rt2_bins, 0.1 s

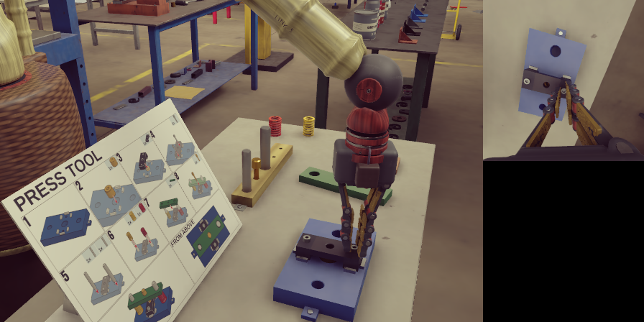R 818 -44 77, -1 -1 -100, 97 25 -1, 10. Base. Camera 867 -752 567, -30 85 -44, 94 33 -1

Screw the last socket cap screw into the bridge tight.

0 128 128 128 128 128 85 239 128 128 128
